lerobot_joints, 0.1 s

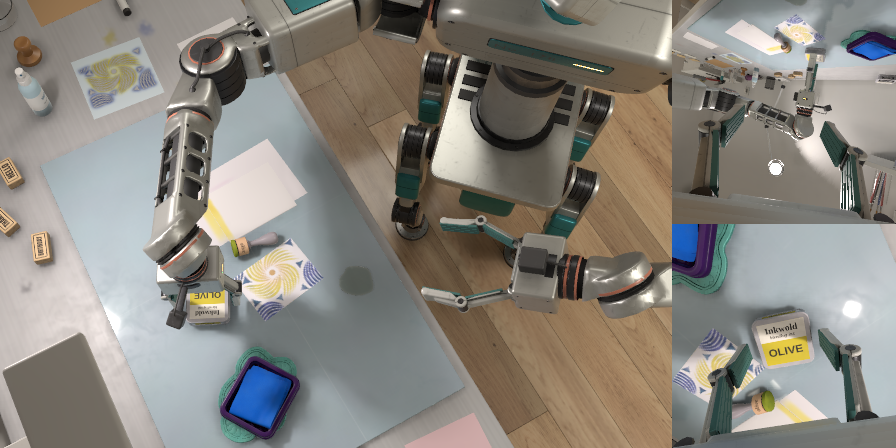R joints 110 47 -77 66 -139 123 -45, 724 -463 42, -1 1 -100, 34 -94 -1, 92. L joints 111 29 -72 96 -71 51 133, 622 -92 263, 0 -94 -34, 100 0 0, 103. Torso joints 132. Camera 1065 -130 1372, -38 -11 -92, -28 96 1
{"right_j1.pos": 110.3, "right_j2.pos": 47.4, "right_j3.pos": -76.8, "right_j4.pos": 65.8, "right_j5.pos": -138.7, "right_j6.pos": 123.5, "right_j7.pos": -45.0, "right_grip.pos": 64, "left_j1.pos": 110.6, "left_j2.pos": 28.6, "left_j3.pos": -72.0, "left_j4.pos": 95.5, "left_j5.pos": -70.9, "left_j6.pos": 50.8, "left_j7.pos": 132.7, "left_grip.pos": 72, "t1.pos": 131.7}

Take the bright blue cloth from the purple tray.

{"right_j1.pos": 114.2, "right_j2.pos": 45.5, "right_j3.pos": -76.9, "right_j4.pos": 65.6, "right_j5.pos": -140.0, "right_j6.pos": 125.9, "right_j7.pos": -41.2, "right_grip.pos": 64, "left_j1.pos": 110.5, "left_j2.pos": 28.6, "left_j3.pos": -72.0, "left_j4.pos": 95.4, "left_j5.pos": -70.8, "left_j6.pos": 50.8, "left_j7.pos": 132.5, "left_grip.pos": 72, "t1.pos": 131.9}
